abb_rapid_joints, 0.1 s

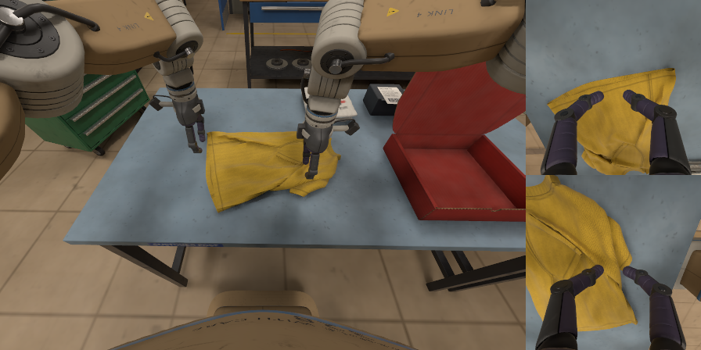R joints 114 3 -115 79 -72 25 -15, 440 -116 87, 0 -1 -100, -100 1 0, 28, tips 0 -23 146, 0 22 146. L joints 109 -4 -132 41 -73 43 -45, 526 178 89, 0 0 -100, 100 0 0, 28, tips 0 23 146, 0 -22 146. Torso joints 422. Base. Head 0 52. Camera 104 0 484, 61 0 -79, 0 -100 0
T_ROB_R: MoveAbsJ [114.2,3.5,-114.5,78.7,-72.0,25.1,-15.1], vmax, fine, tool0;
T_ROB_R: g_MoveTo 28.0;
T_ROB_R: Set_thumb [0.0,-22.8,146.2];
T_ROB_R: Set_index [0.0,21.8,146.4];
T_ROB_L: MoveAbsJ [109.2,-4.3,-131.6,40.6,-73.2,42.9,-45.0], vmax, fine, tool0;
T_ROB_L: g_MoveTo 28.3;
T_ROB_L: Set_thumb [0.0,22.8,146.0];
T_ROB_L: Set_index [0.0,-22.1,146.4];
Set_torso [422.3];
Set_base [0.0,0.0,0.0];
Set_head [-0.1,52.0];

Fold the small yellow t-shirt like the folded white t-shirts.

T_ROB_R: MoveAbsJ [114.3,3.6,-114.3,79.1,-72.1,25.0,-14.9], vmax, fine, tool0;
T_ROB_R: g_MoveTo 28.1;
T_ROB_R: Set_thumb [0.0,-22.8,146.1];
T_ROB_R: Set_index [0.0,22.4,146.5];
T_ROB_L: MoveAbsJ [109.4,-4.0,-131.2,41.0,-73.4,42.5,-44.9], vmax, fine, tool0;
T_ROB_L: g_MoveTo 28.1;
T_ROB_L: Set_index [0.0,-22.2,146.3];
Set_base [30.0,-1.0,0.0];
